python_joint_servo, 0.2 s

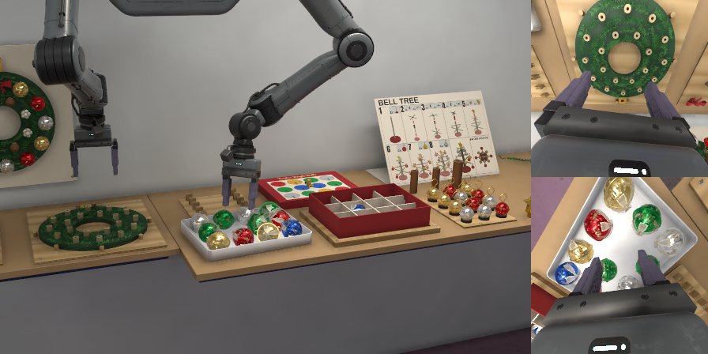R joints 1 46 -84 106 -28 -50 137, 7 -156 102, -21 12 -97, 46 89 1, 62. L joints -52 4 -10 123 17 -70 -7, 119 220 179, 0 0 -100, 0 100 0, 94. Torso joints 705. Base. Camera -1883 118 818, 93 -17 -32, -18 -98 0
right.servo_j([0.011, 0.807, -1.459, 1.848, -0.495, -0.876, 2.385])
right.gripper.move(0.062)
left.servo_j([-0.904, 0.062, -0.171, 2.143, 0.292, -1.228, -0.121])
left.gripper.move(0.094)
torso.move(0.705)
base.move(0.000, 0.000, 0.000)

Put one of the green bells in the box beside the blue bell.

right.servo_j([-0.006, 0.684, -1.416, 1.792, -0.592, -0.909, 2.468])
left.servo_j([-0.905, 0.060, -0.170, 2.143, 0.290, -1.227, -0.122])
